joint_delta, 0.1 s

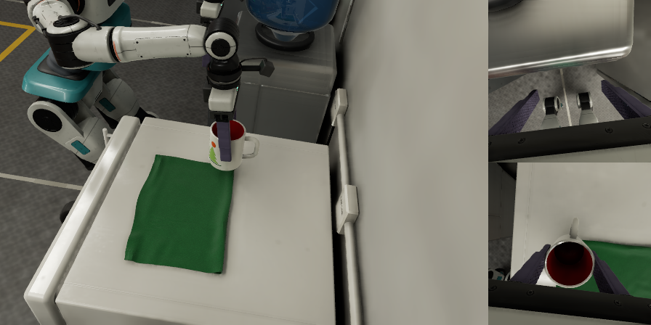R joints 109 56 -100 59 -84 94 3, 557 -488 96, 12 1 -99, 1 -100 0, 78. L joints 116 0 -104 78 -61 83 -107, 437 -61 75, 0 0 -100, 0 -100 0, 128. Torso joints 258. Camera 615 -1170 717, -2 71 -70, 99 12 10

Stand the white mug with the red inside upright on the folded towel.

R522544475491501502446490 L499500499502499498501500 T501
